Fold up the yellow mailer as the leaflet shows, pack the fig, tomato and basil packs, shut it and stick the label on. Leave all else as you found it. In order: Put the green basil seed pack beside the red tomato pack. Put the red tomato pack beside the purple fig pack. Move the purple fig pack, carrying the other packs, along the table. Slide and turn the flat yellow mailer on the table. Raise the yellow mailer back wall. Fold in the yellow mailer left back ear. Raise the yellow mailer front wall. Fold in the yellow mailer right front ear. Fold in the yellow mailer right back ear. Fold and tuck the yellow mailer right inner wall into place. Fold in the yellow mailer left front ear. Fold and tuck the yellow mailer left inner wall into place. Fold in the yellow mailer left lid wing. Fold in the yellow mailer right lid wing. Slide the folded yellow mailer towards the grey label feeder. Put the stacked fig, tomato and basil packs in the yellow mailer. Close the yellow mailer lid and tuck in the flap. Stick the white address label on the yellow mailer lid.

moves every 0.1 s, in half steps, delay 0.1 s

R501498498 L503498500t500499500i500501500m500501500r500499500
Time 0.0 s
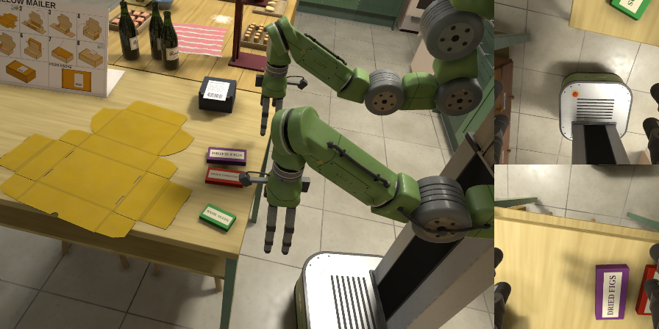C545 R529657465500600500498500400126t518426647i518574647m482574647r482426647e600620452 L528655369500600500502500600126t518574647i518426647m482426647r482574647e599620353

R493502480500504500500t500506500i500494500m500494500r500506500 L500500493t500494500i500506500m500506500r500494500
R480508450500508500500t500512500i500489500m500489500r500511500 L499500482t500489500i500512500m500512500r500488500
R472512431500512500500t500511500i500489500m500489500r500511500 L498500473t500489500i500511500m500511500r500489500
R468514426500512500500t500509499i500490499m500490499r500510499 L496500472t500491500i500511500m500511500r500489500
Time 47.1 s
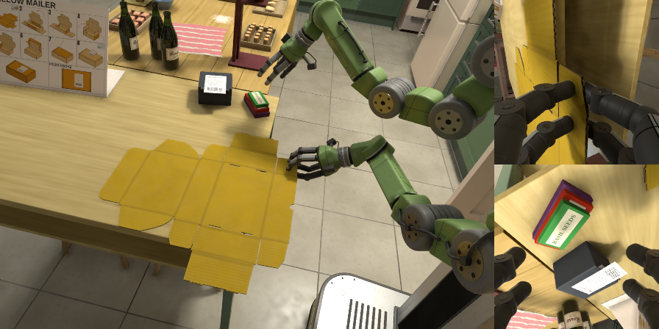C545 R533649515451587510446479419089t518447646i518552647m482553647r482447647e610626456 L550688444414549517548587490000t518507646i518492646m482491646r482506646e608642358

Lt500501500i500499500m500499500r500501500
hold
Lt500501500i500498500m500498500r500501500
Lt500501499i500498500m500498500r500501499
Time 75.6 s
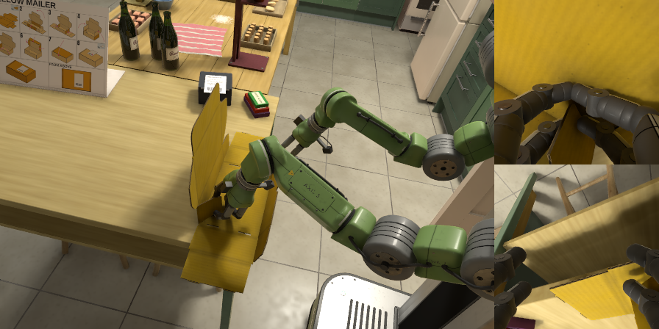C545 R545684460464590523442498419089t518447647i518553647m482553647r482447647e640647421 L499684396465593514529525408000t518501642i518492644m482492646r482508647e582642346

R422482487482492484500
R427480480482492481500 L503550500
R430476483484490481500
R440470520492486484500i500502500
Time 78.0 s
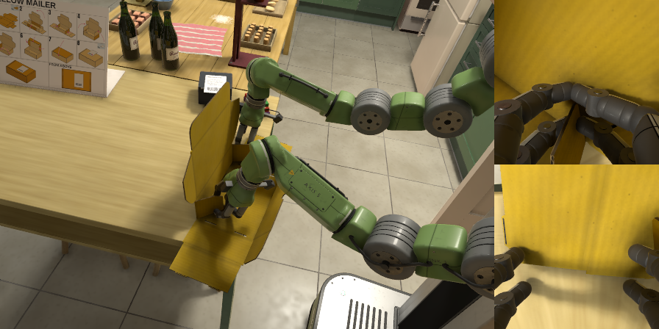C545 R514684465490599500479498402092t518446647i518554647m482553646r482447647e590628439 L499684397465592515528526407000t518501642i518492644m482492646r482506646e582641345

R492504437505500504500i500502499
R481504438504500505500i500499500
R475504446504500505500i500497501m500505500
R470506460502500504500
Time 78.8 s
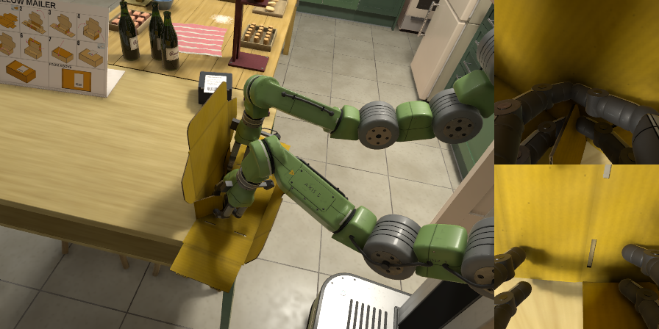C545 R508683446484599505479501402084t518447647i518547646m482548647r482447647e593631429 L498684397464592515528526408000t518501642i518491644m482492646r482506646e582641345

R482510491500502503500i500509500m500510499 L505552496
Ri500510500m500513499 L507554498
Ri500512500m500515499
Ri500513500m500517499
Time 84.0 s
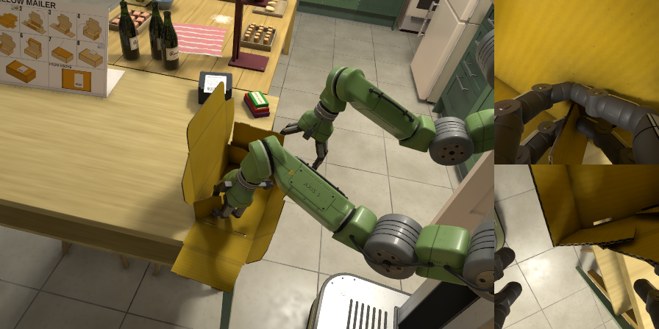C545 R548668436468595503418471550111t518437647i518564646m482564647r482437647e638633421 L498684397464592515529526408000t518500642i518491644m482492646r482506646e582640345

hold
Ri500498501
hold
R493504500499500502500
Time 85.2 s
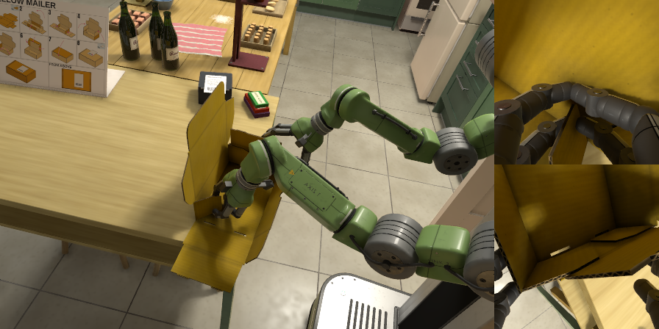C545 R534668435443582507431447548111t518435646i518562647m482564647r482437647e643640420 L498684397464592515529526408000t518500642i518491644m482492646r482506646e582640345

R450504490486484489500t501503500
R462508471482480487500
R466508459482478487500t501506501
R466510455482480487500t501507502i500498501
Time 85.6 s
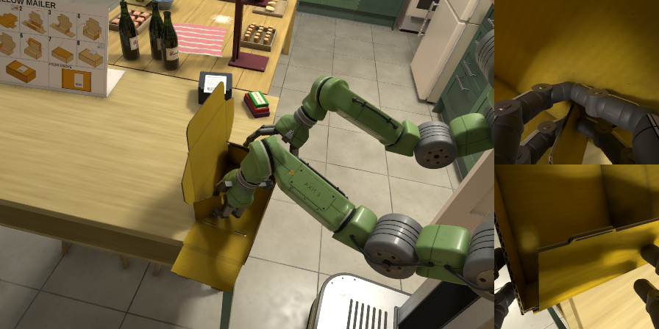C545 R526668432449585492421457544116t518433645i518565646m482564647r482436646e631638422 L498684397464592515529526408000t518500642i518491644m482492646r482506646e582640345

R468512456486486485500
R473516462492490481500t501506502r500503501
R480522477496492475500t500506502
R486524495504490471500t500504501i500497501m500495501r500504501
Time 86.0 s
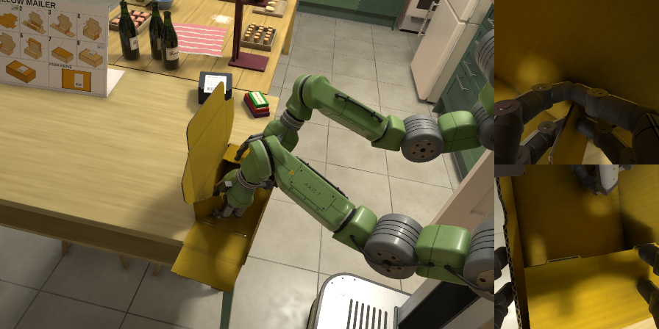C545 R522670423460590481413470539111t519436647i518563647m482566646r482436646e620635424 L498684397464592515529526408000t518500642i518491644m482492646r482506646e582640345

R504516505508480476500t500505501i500491502m500488503r500509502
R520510510510472480500t500509501i500485502m500482503r500515502
R529510512510468483500t500509501i500485501m500481503r500516502
R529508514511466486500t500495499i500508499m500501500r500495499
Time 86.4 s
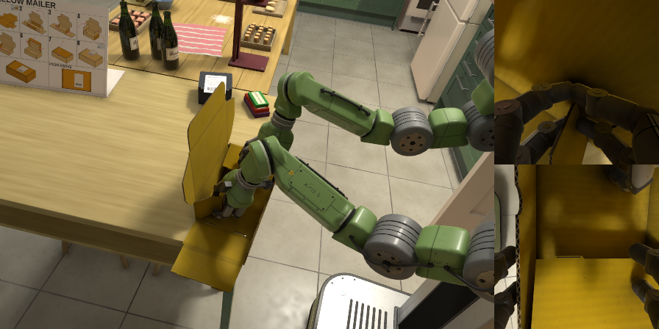C545 R524672423478596482404482523092t519444648i518552648m482559648r482445648e612630424 L498684397464592515529526408000t518500642i518491644m482492646r482506646e582640345

R524508515510466487500i500513498m500506499r500488498
R520508517508466489500t500497499i500501498m500501499r500497498
R515506516509466492500t500508499i500492499m500490499r500508499
R511506516508464493500t500514499i500490499r500511499
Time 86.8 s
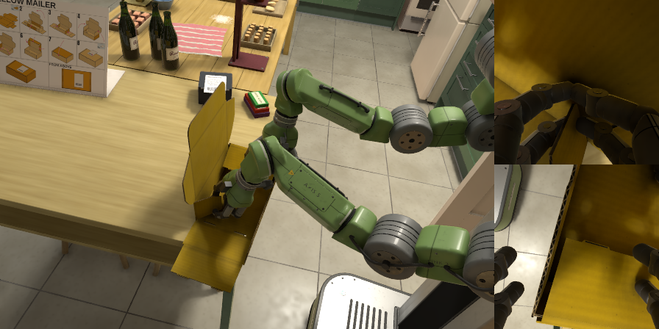C545 R530672426488598485401487496100t519440647i518556647m482564646r482442647e611629425 L498684397464592515529526408000t518500642i518491644m482492646r482506646e582640345

R505506514508464493500t500513500i500489500m500486501r500512500
R501506516506466495500t500507500i500488500m500486501r500512500
R497506518505464496500i500488500m500486501r500513500
R494506518507464498500t500503500i500495500m500487501r500510500
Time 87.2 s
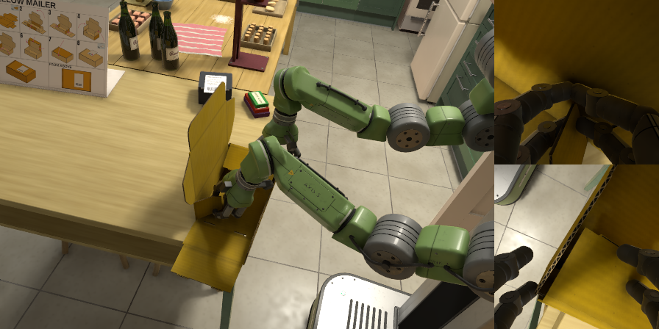C545 R531672429493599488405490469072t519454647i518542647m482554646r482457647e609628425 L498684397464592515529526408000t518500642i518491644m482492646r482506646e582640345

R494506518507464498500t500505500i500495500m500487500r500505500
R495506516505464496500t500507500m500487500r500503500
R494506515505464496500t500504500m500488500
R491506516507466498500t500505500m500488500
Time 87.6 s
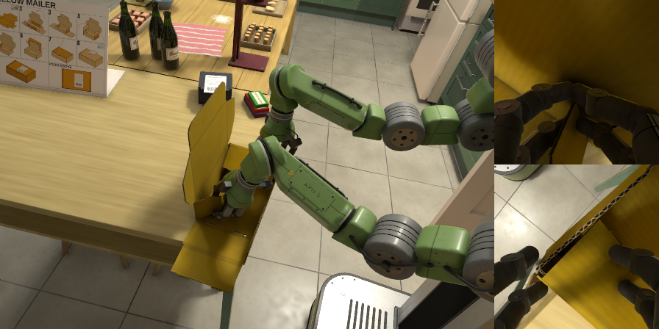C545 R531672432497600491417492444060t519460647i518536647m482547646r482464647e606628426 L498684397464592515529526408000t518500642i518491644m482492646r482506646e582640345

R483506512508466499500t500501500i500498500m500497500r500502500
R476504512507464500500t500510498i500485497m500486499r500515497
R472502514506464502500t500511498i500483497m500485499r500517497
R472504514506466502500t500505499i500492499m500492500r500508499
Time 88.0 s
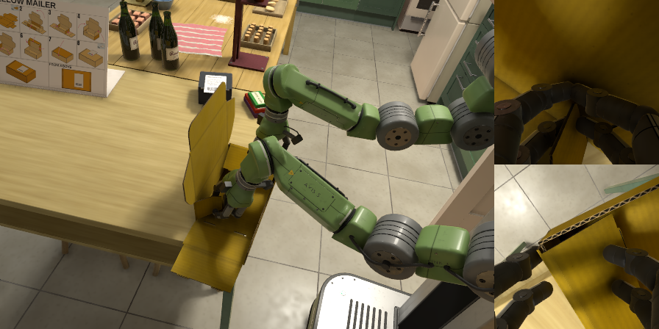C545 R527672434498600495436495424044t519467646i518527645m482539646r482473645e603628426 L498684397464592515529526408000t518500642i518491644m482492646r482506646e582640345

R473504512506466502500t500495501i500511502m500497501r500489502
R474506511506466502500i500515503m500500501
R476506509508464503500t500496501i500514501m500501500
R478504509506468502500i500504500
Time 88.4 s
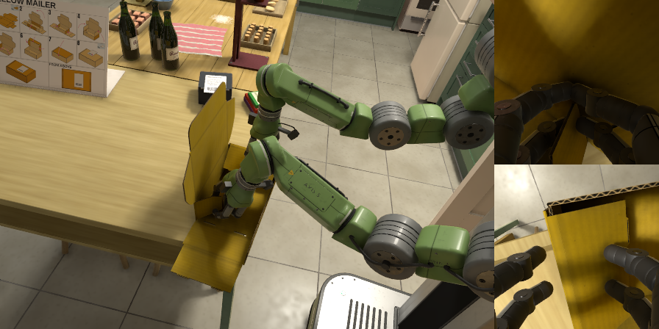C545 R523672437497600499458498409053t519465646i518535647m482535647r482467646e598629427 L498684397464592515529526408000t518500642i518491644m482492646r482506646e582640345

R485504504504482501500i500499499
R491506498i500497500
Ri500497500
R496504502
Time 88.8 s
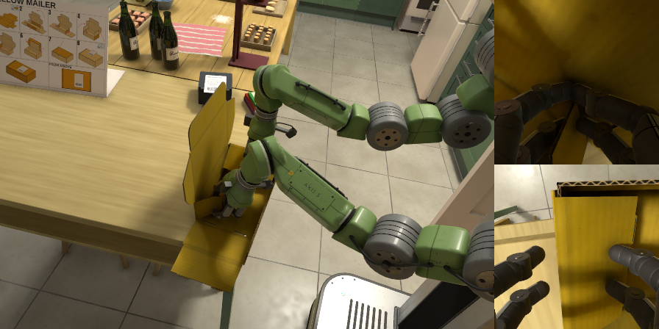C545 R520672437496600501469500405055t519465646i518536646m482535646r482465646e596629426 L498684397464592515529526408000t518500642i518491644m482492646r482506646e582640345

Ri500498500
hold
R496506502t500503500i500496500m500497500r500503500
R498512496503498502500t500505500i500495500m500495500r500505500
R500516490507498508500t500505500
R500516493507498508500t500505500i500501500m500495500r500505500
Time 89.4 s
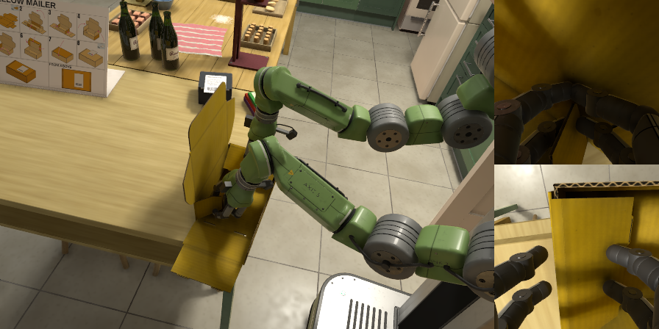C545 R521673436494600503470501405049t519468647i518534646m482532646r482468647e597630426 L498684397464592515529526408000t518500642i518491644m482492646r482506646e582640345

R501514498506500509500t500505500m500495500r500505500
R500514500506500509500t500505500m500495500r500505500
R500514500506500509500t500505500m500501500r500505500
R502514501504500508500t500506498i500491499m500491498r500509498
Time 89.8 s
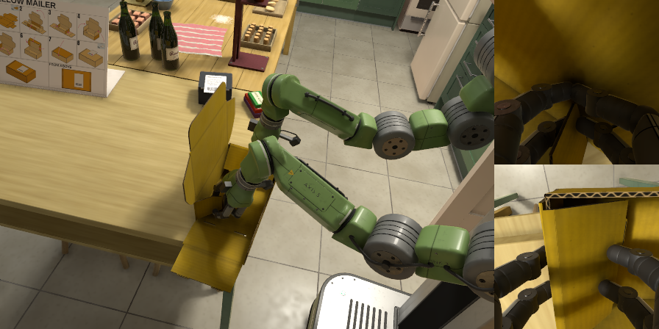C545 R521675435487599507470503405045t519473647i518535646m482528646r482473647e602634424 L498684397464592515529526408000t518500642i518491644m482492646r482506646e582640345

R500516503504498508500i500490499
R500518503504498511500t500505498i500489498m500491498
R502516501506500512500t500505499i500491499r500508498
R503516502506500512500t500505499i500492499m500495499r500509498
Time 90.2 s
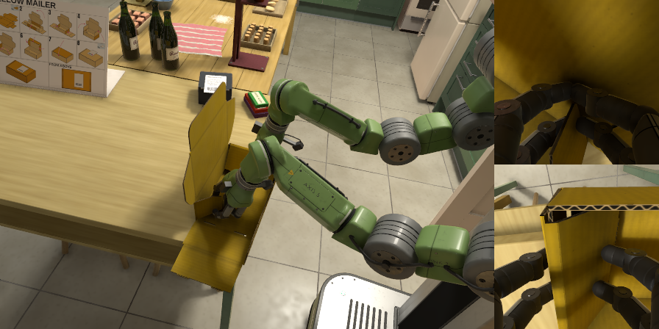C545 R522677436479597510470504405036t519477645i518529646m482522645r482477646e607638423 L498684397464592515529526408000t518500642i518491644m482492646r482506646e582640345

R503514502506498515500t500508498i500490498m500492498r500513496
R503514502506498515500t500509498i500489497m500491498r500513496
R503514502505498514500t500508498i500488497m500491498r500514496
R500512503503500512500t500507498i500489497m500492498r500513496
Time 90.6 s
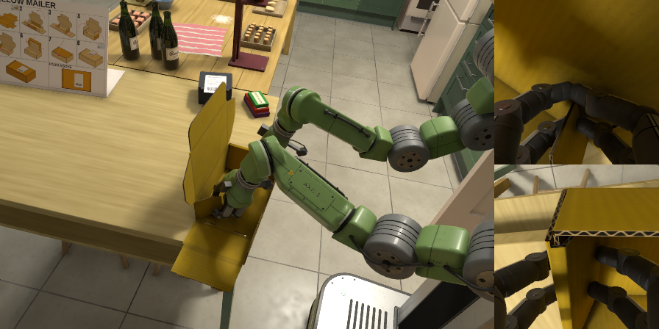C545 R523678437468594515470505405023t519483644i518522644m482516644r482482644e614643422 L498684397464592515529526408000t518500642i518491644m482492646r482506646e582640345

R500512503502500511500t500507498m500492498r500513496
R500510503500498507500t500507498i500490497m500490496r500513495
R501510506495500504500t500507498i500489497m500489496r500515495
R500508507492500504500t500507497i500487496m500487495r500515494
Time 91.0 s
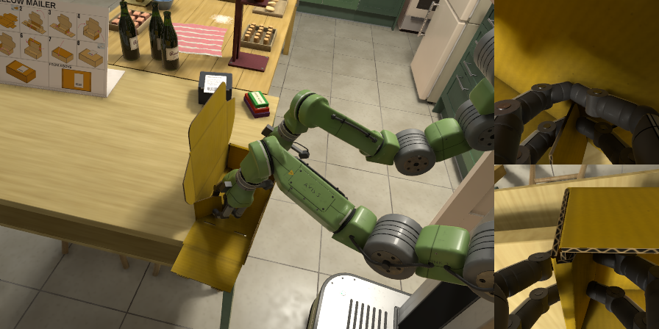C545 R523678438461591515470503405019t519486644i518521644m482516644r482485644e619645422 L498684397464592515529526408000t518500642i518491644m482492646r482506646e582640345

R500506507489500504500t500508497i500485495m500485494r500516493
R500506507488500503500t500508497i500484495m500483493r500516493
R500504507485500504500t500508497i500483494m500482492r500516493
R500502507481500506500t500509496i500481493m500480490r500517492
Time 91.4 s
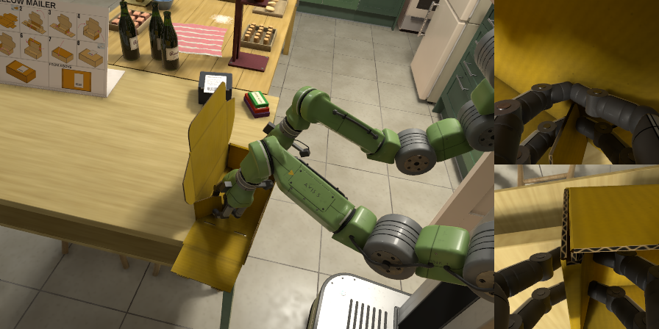C545 R523678438459591508470494405018t518487643i518521644m482516645r482487644e621646423 L498684397464592515529526408000t518500642i518491644m482492646r482506646e582640345

R500502507480500507500t500510496i500480492m500478489r500517492
Ri500480492m500476489r500517492
R498500503494502501500t500511495i500479491m500475487r500517491
Ri500480491m500474486r500517491
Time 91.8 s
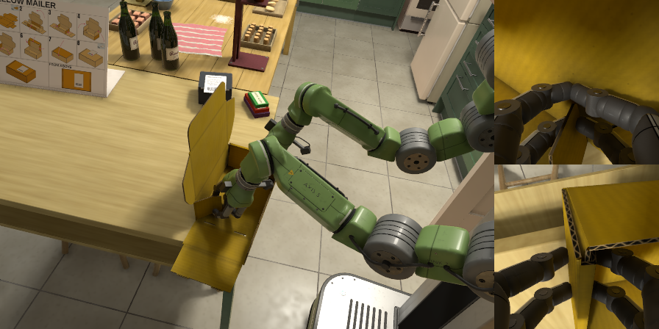C545 R523678439456590498471484406013t518488643i518517644m482516645r482490643e622646424 L498684397464592515529526408000t518500642i518491644m482492646r482506646e582640345

Rt500512495m500475486r500518490
Rm500476487r500518490
Rt500512495i500489495m500477487r500518490
R497498500493500502500t500512494i500488494m500475486r500519489
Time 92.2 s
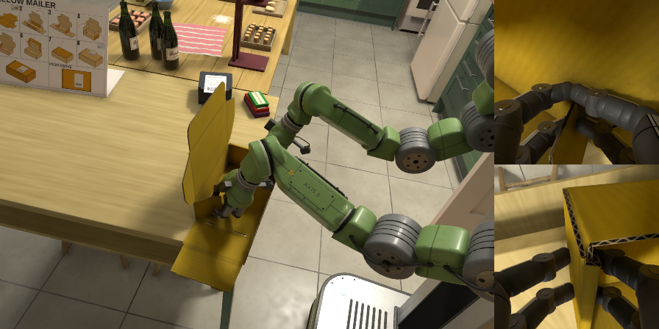C545 R523678439456590498470483406004t518490642i518510641m482512643r482492642e622646424 L498684397464592515529526408000t518500642i518491644m482492646r482506646e582640345

R499496502489500504500t500513494i500486494m500474485r500520489
R499494502488500506500t500514493i500485493m500473484r500521488
R499494502486502505500i500484492m500472483r500521488
R496492502485502506500t500515493i500483491m500471482
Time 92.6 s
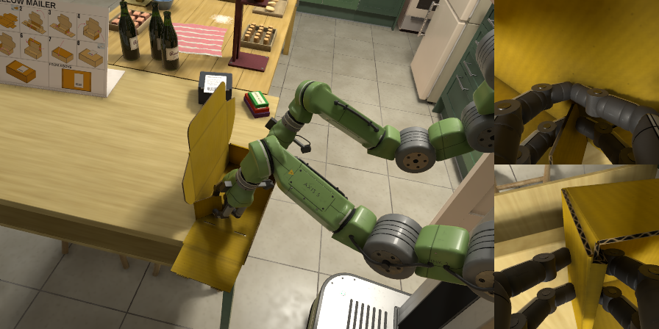C545 R524678439455589492471477407004t518490642i518510642m482512644r482493642e623646425 L498684397464592515529526408000t518500642i518491644m482492646r482506646e582640345

R496490502488502506500
R496490502492502504500
Rt501515492i500484491m500470480
R494492501498502503500
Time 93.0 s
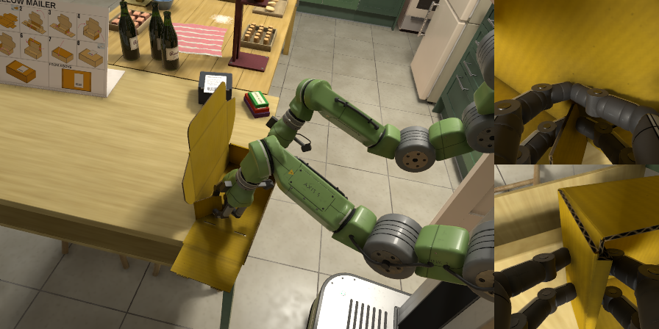C545 R524678439453587486471470409004t518490643i518510642m482513644r482493642e623646426 L498684397464592515529526408000t518500642i518491644m482492646r482506646e582640345

hold
hold
R497492500t500512494i499487493m499473483r499517490 L505538496t501489495i500527487m500525485r500474484
Rt500509496i499492495m499477486r499513493 L505522496t501500500i500514495m500513493r500487492
Rt500506498i499495498m499480489r499509496 L505506496t501520504i500492501m500490499r500510499
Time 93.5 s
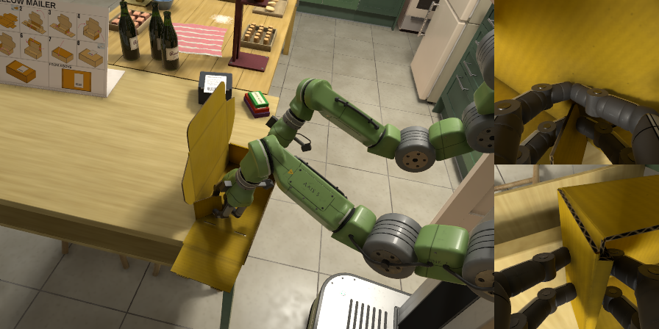C545 R524678439453587486471470409005t519489642i518510642m482513644r482493642e623646426 L498684397465593514529525408000t518500642i518491644m482492646r482506646e582640345

Rt500505499i499498499m499482490r499507497 L506486495t500526505i500477503m500476501r500525501
R501498498499500502500t500504499i499500500m499483491r499504498 L505458494495506494500t500533505i500475502m500473501r500527501
R503500500i499501500m499484492r499503499 L502436494495512486500t500528502i500483501m500482501
R502502501497498500500t500501500i499498499r499504499 L499426494495514484500t500512500m500493500r500508500
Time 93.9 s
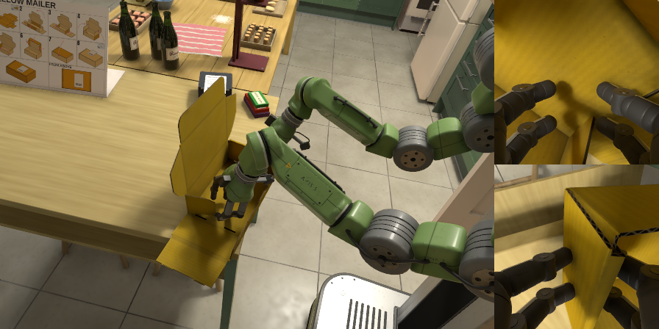C545 R522677439452587486472470409007t518491642i518513643m482512644r482491642e623646426 L498678396469594513527521406043t518530647i518471647m482470646r482530647e581638346

R499504502i499497498m499487492 L500428497495514484500t501500500r500501500
R499504502500496500500t500499500i499497498m499487493r499504499 L502436514495516484500t500496500
R500502500i499498499m499488493r499504499 L506448535496520485500t500496500
R499500502499496502500i499499499m499488493r499503499 L512468554497524490500
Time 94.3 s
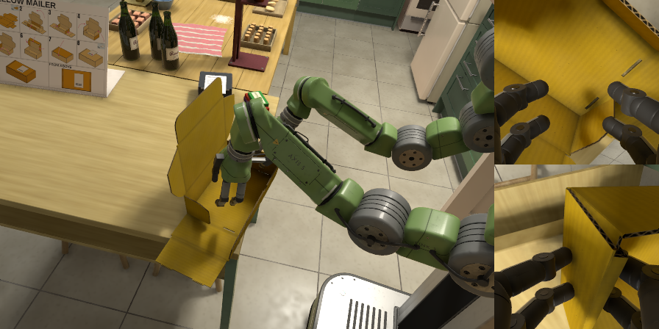C545 R522677440453587485474470408008t518489643i518513643m482512644r482491643e622645426 L499664398482598512518515403051t519534646i518467646m482467646r482534647e573628350

R499498502499496502500i499499499m499488493r499503499 L516488569498526493500
R499498502i499500500m499489494r499503500 L516498575498526496500
R497500500500496500500i499500500m499489494r499503500 L514498578500526497500
R497500500i499499500m499489494r499503500 L514498578501526498500
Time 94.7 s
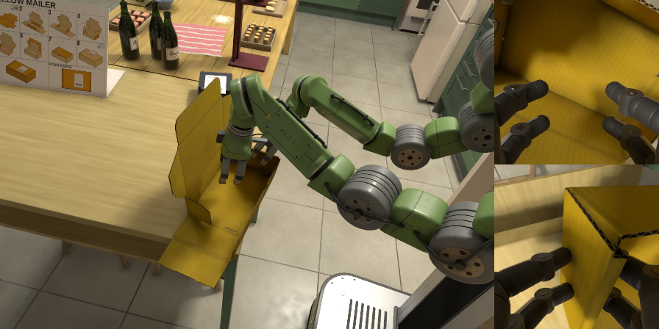C545 R521677440453587483476469408009t518489643i518514643m482512643r482490643e621645427 L502661413489599513500513401050t518533646i518467646m482467646r482533647e568621358

R499500502500496500500t500500501i499499500m499489494r499504499 L512496577501524498500
R500500500499496502500i499499500m499489494r499504499 L512498574501524498500
R498498499499496502500i499499499m499489494r499504499 L510502567501522498500
R497498500i499499499m499490494r499504499 L506516545501514498500
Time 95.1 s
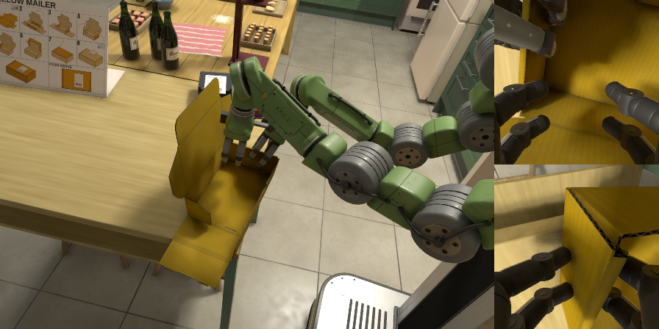C545 R521678440453587482479469407009t518488644i518514643m482512643r482490643e620645427 L504661430494599514482513403050t518533646i518467646m482467646r482533647e564615368

R497498500500496500500t500501499i499499499m499490494r499504499 L503526520
Ri499500500m499489494r499504499 L500520503
Ri499500500m499489494r499503499
Ri499499500m499489494r499503499
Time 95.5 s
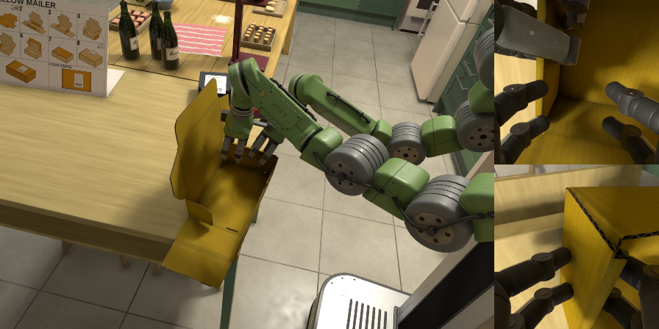C545 R520677441454587481481469407009t518489643i518514643m482512643r482490643e619645428 L504665435495599514478513403050t518533646i518467646m482467646r482533647e563614372

Ri499499499m499489494r499503499
Ri500496499m499490495r499503500
Rm499490495r499503500
Ri500497499m499490495r499503500 L504498498
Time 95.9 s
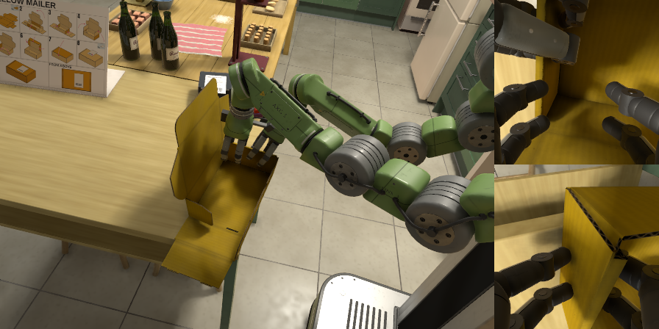C545 R520677441454587481481469407008t518488643i518513642m482512643r482489643e619645428 L504665435495599515478513403050t518533646i518467646m482467646r482533647e563614372

R502498497m499491495r499504500 L506496495
Rt500501500m499491495r499504499 L506494495
Rm499491495r499504499
R501498496m499491495r499504499
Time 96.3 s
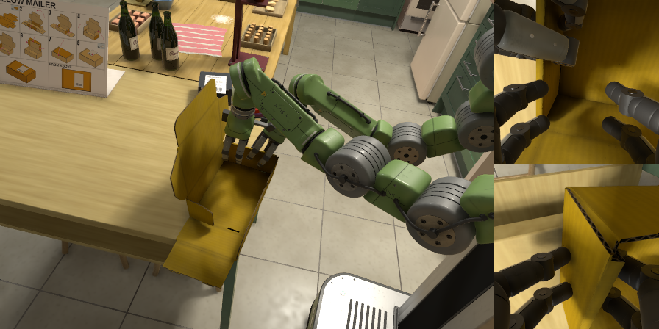C545 R520677440454587481481469407008t518488643i518513642m482511643r482489643e619645428 L505665434495599515478513403050t518533646i518467646m482467646r482533647e563614372

Ri500497498m499491495r499504499
R501498498m499491495r499503499
Rt500499501i500499499m499493496r499501500 L501500498500504500500
Rt500498501i500501500m499495497r499499501 L499506504499514502500
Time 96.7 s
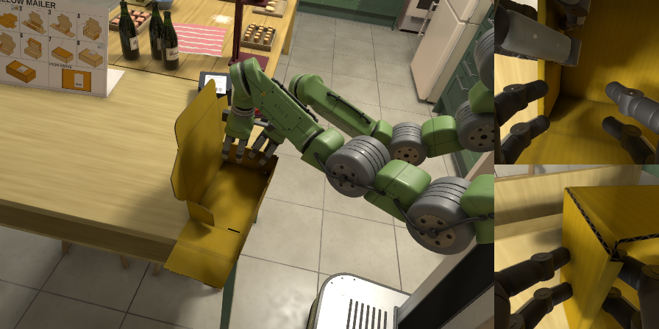C545 R520677440454587481481469407008t518488643i518512642m482511643r482489643e619645428 L505665434495599515477513403050t518533646i518467646m482467646r482533647e563614372

Ri500502500m499496498r499499501 L498512509499518502500
Ri500504502m499497498r499499501 L498516506499514502500
Rt500505500i500499501m499492498r499505500 L500518500
Rm499493498r499506499 L502522494500502500500
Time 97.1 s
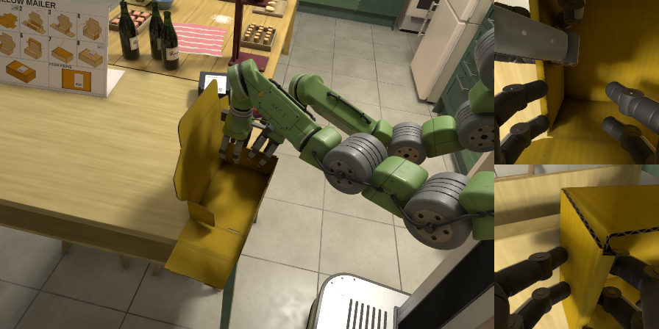C545 R520677440454587481481469407013t518485645i518515643m482512643r482486645e619645428 L504667436496599515467512406050t518533646i518467646m482467646r482533647e562614373

Rm499493498r499506499 L502530491
Ri500498500m499493498r499506499 L503536490i500500502
Ri500499500m499493497r499505498 L504540491
Rm499493497r498505498 L504540491i500501504
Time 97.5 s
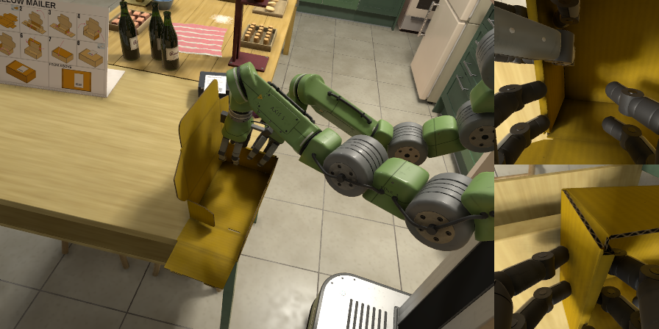C545 R520677440454587481481469407009t518487646i518512643m482511644r482488646e619645428 L504668436497598517467515407051t518533646i518466644m482467646r482533647e562614373

Rm499493497r498505498 Li500501505
Rm499494497r498505498
Rm499494497r498505498 Li500501506
Rm498494498r498505499
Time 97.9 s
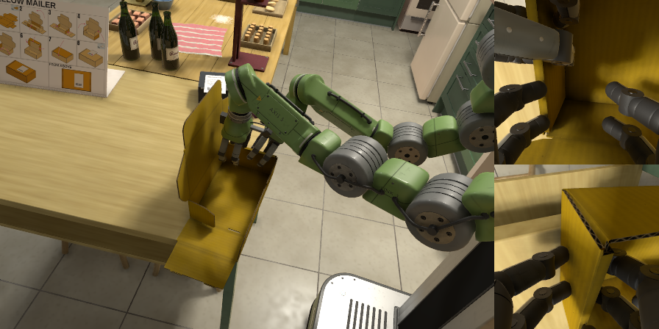C545 R520677440454587481481469407009t518487646i518512643m482511644r482488645e619645428 L504668436498598518467517407051t518533646i518466644m482467646r482533647e561615372

Rm498494498r498505499
Rt500503499m499496498r499503499 L505532494i500501505
R495502496502502494500t500501500m500499499r500501499 L502502497
R494502495504502488500t500499500i500501500m500501500r500499500 L499474492491498506500t500504500i500497504m500496500r500504500e504494508
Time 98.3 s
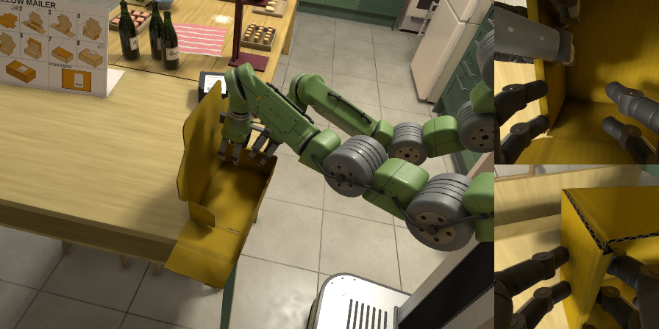C545 R520677440454587481481470407009t518487646i518512643m482511644r482488646e619645428 L504667436498598518467516407050t518533646i518467647m482467646r482533647e561614372

R492502494505502486500t500498500i500502500m500501500r500498500 L489466462494498505500t500509500i500489502m500491500r500509500e501508488
R495502494508502486500t500497500i500503500m500502500r500498500e484494501 L484468425t500514500i500485498m500486500r500514500e502514464
R496500492508500486500t500497500i500503500m500503500r500497500 L495480404495500504500t500516500i500484497m500484500r500516500
R496500492508500486500t500493500i500507501m500507500r500492500 L510488397490500503500
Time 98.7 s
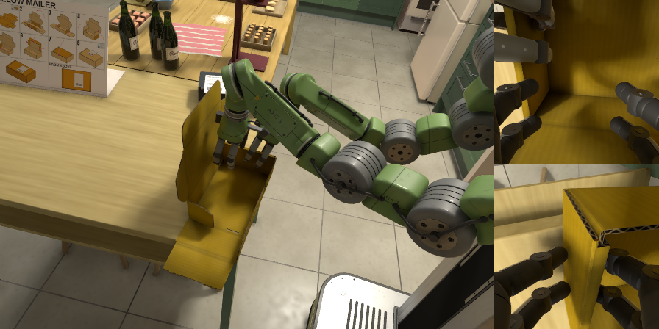C545 R519678440463592486476476406014t518485646i518515643m482513644r482486645e614643428 L501662426496599514467512406073t518545647i518455649m482456646r482544647e562615369

R495502494508502486500t500487501i500515503m500514502r500485501 L518496396489498502500i500494498
R494504498507502488500t500483501i500520503m500518502r500482501 L520500397489498502500
R492504497505502486500t500483501i500521502m500520502r500482501 L521500398489500502500
R494504495506502485500t500489500i500513501 L522498397489500502500
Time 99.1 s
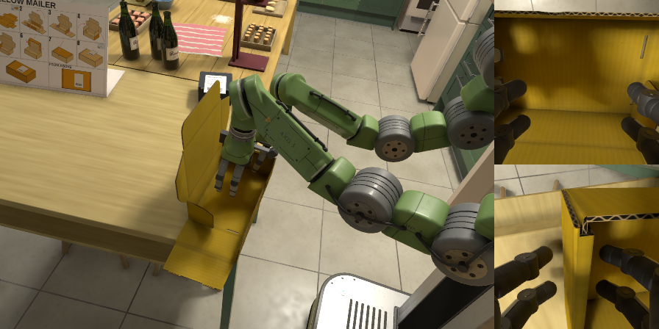C545 R517679439473596491474484405047t518469647i518532646m482529646r482469646e608640428 L505661403493599507468505405090t518553647i518447647m482447646r482552647e568621357

R494502495508502486500i500505500 L521498396487498500500
R494504495507500488500r500497500 L522498397487498500500
R495504496507500488500t500499500e483494500 L522498397490498500500e539496454
R495506496507502488500e484500498 L524498398490500500500e541492456
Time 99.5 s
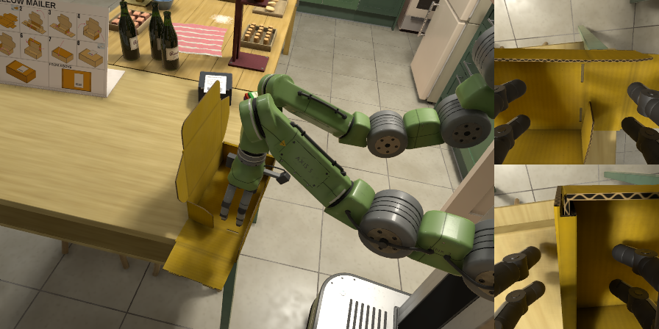C545 R516681439483598496471491405063t518461647i518540647m482539647r482461647e601636428 L509661381492600500469497405090t518553647i518447647m482447646r482553647e576624347

R492504497508502486500 L524498398487500500500
R492506497506502485500 L521498398487498500500
R492506497508502486500 L523498400489498502500
R494506495507502488500 L521506408489500502500
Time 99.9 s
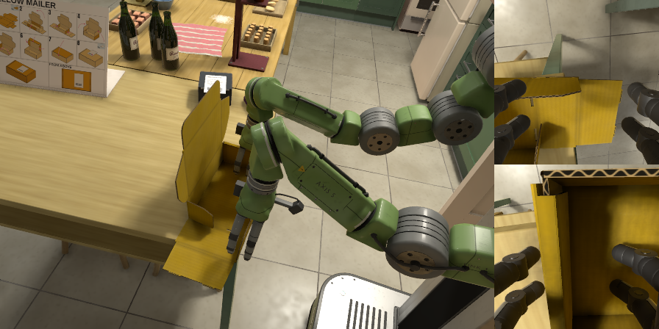C545 R514682438494600501469499405063t518460647i518540647m482540647r482460647e595634427 L514660359491599492469490405090t518553647i518447647m482447646r482553647e585624337

R494504495507502488500 L515528436488500499500
R495506496507500488500 L506552465488498496500
R498516499e484484498 L500568490490500497500
R503524500 L492570507491500498500
